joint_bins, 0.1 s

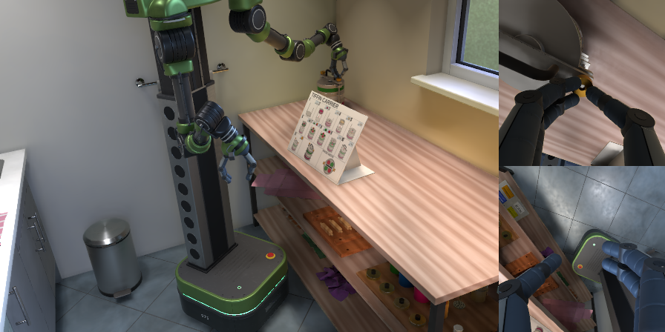R joints 31 -3 135 37 -108 135, 395 -339 1010, -1 0 -100, -83 -56 1, 48, tips 0 -33 146, 12 32 146, -12 32 147. L joints 87 50 48 39 -101 90, 181 863 991, -2 0 -100, 98 -18 -2, 6, tips 0 13 145, 12 -9 147, -12 -10 147. Torso joints 669. Base. Camera 1293 -1417 1762, -55 70 -45, 81 58 -9

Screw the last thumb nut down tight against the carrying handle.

128 128 128 128 128 128 98 128 128 128 128 128 128 128 128 128 127 131 122 125 127 120 22 128 128 128 128 128 128 128 128 128 128 128 128 128
